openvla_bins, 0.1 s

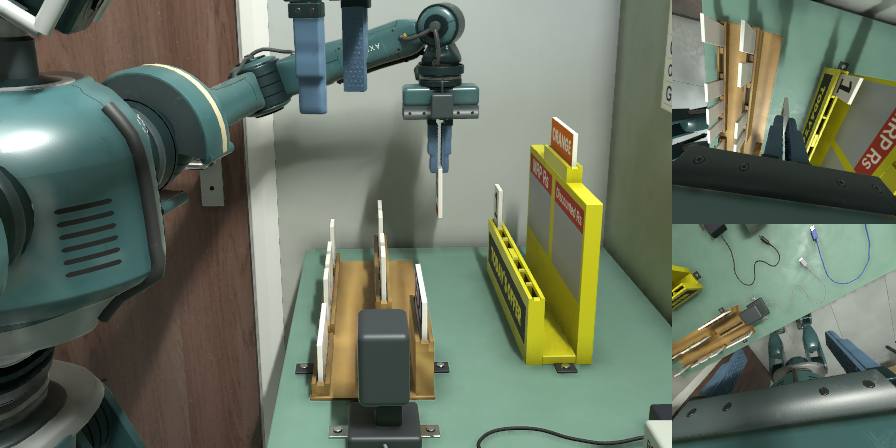R 0 -116 696, 3 95 30, -29 29 -91, 110. L 158 -92 1262, 2 96 29, 100 -1 -4, 5. Base. Camera 495, -3 -95 -30

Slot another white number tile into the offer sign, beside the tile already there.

128 128 128 128 128 128 255 143 129 130 128 128 128 1 128 128 128
